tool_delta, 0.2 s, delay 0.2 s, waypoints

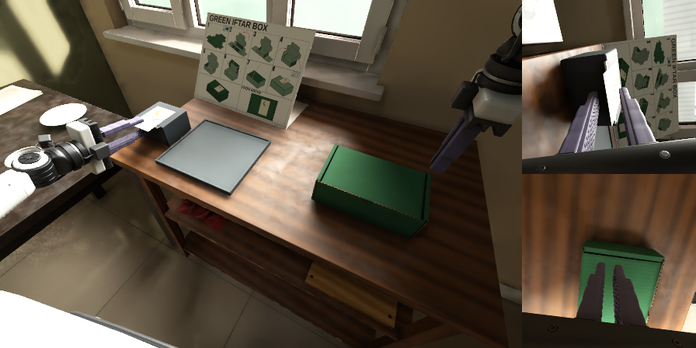R 366 332 341, 0 100 0, -48 0 -87, 12. L -357 403 565, 46 19 86, 9 -98 17, 30. Base. Head 17 47. Camera 479, 0 73 68, 100 0 0

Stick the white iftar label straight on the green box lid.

R500500500 L500499503500500500470 B500500500 E499500
